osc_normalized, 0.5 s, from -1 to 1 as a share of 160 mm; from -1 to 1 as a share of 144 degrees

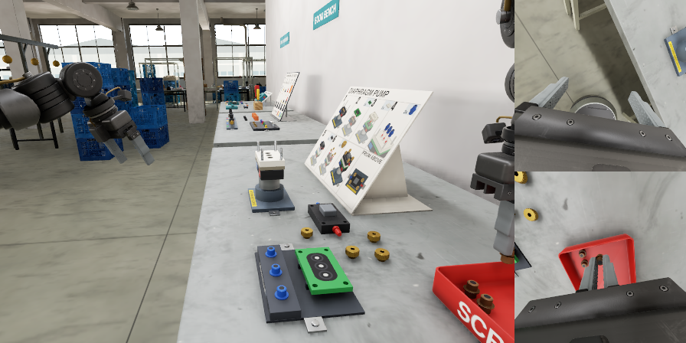R 475 -587 82, 0 0 -100, 64 -77 0, 11. L 426 157 111, 40 -11 -91, -3 -99 11, 110. Base. Camera -7 -512 298, 79 54 -29, 56 -83 -2

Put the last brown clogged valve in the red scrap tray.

[-0.003, -0.004, -0.263, 0.000, 0.000, 0.000, 1.00, 0.000, 0.000, 0.000, 0.000, 0.000, 0.000, -1.00, 0.000, 0.000, 0.000]
